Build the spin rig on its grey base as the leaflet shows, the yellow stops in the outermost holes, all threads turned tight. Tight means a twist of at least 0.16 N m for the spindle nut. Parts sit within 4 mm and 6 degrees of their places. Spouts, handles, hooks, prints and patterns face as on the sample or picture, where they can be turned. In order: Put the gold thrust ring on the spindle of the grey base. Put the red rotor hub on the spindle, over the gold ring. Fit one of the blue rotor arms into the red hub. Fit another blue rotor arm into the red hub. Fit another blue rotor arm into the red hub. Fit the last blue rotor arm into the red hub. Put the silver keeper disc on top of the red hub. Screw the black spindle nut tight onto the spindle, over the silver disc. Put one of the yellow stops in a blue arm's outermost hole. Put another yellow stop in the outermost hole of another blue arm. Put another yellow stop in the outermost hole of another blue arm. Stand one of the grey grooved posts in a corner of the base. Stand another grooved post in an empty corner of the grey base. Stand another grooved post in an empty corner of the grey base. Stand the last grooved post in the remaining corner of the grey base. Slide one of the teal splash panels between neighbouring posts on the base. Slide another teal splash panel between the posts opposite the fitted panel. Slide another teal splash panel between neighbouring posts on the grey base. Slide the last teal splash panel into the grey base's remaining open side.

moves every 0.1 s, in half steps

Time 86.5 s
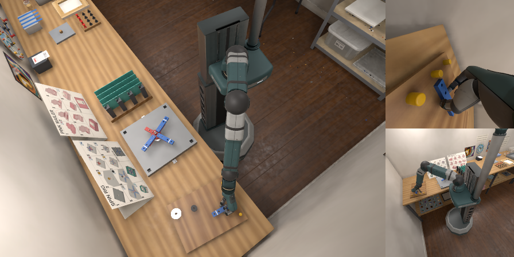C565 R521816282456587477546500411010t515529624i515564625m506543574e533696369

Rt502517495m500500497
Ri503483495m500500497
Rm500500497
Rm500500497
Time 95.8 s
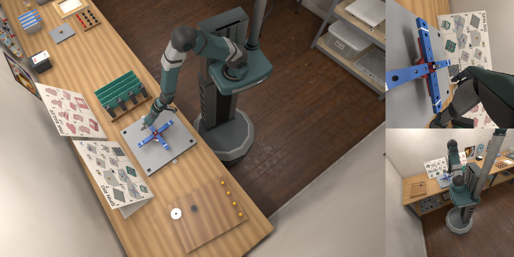C565 R416795401456585528447500416072t515488623i515606624m506544574e482666425

R501480496t500510501i500495501
R505462486498498499500t500516501i500489502
R517466454495496495500t500515498i500486501
R528478420492492492500t500512492i500487495
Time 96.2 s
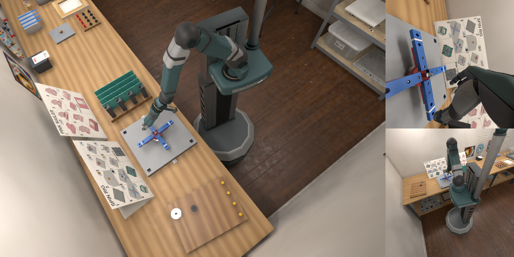C565 R418790397457586526448499415052t515502624i515594626m506544574e487662425

R532490396489492491500t500506493i500490491
R536496389489492489500
R538498386491492488500t500502498i500500501
R539498384491492488500t501500499i500500499
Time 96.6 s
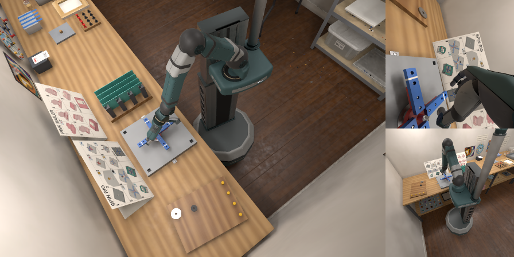C565 R427788371464592516454497411040t515510617i515585620m506544574e491662416

R539500384491492488500t499500499
R541500383491494488500t500500499
R541500383492494488500
R539500384492496488500
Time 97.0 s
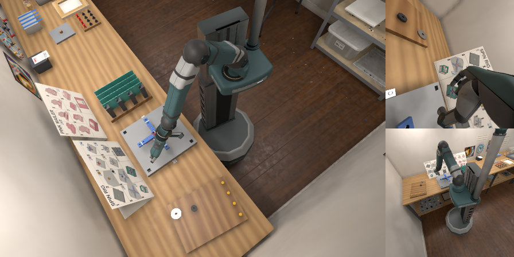C565 R435788346472596509458496410039t515510615i515584617m506544574e495666406

R539498384492496488500
R541498383492498488500
R542498385494498487500
R540500386494498487500
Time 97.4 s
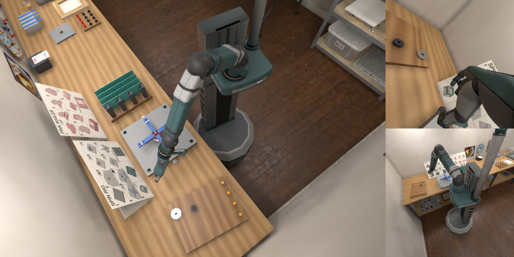C565 R444788321482598504459497409039t515510615i515584617m506544574e498672396

R539500384494500487500
R539500384494502487500
R540500386494502487500
R538504386496502486500
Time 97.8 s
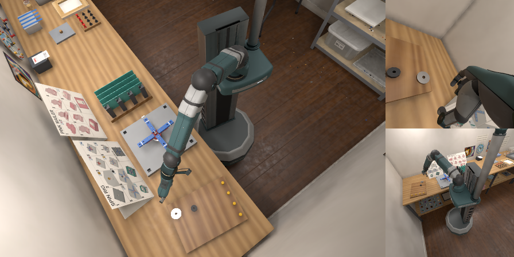C565 R451788299491600502458498409039t515510615i515584617m506544574e501683386

R537522391497502488500
R534546402497502488500
R524574429498502492500
R515592455497502497500
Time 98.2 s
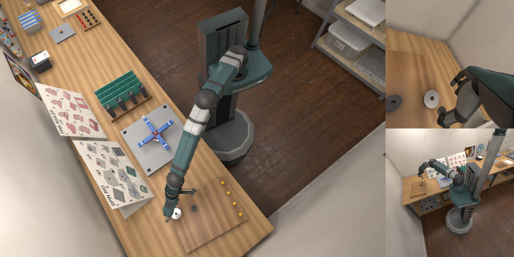C565 R459800278500600501456501410039t515510615i515584617m506544574e503703376

R507582479
R502558493
R500528500498500501500
hold
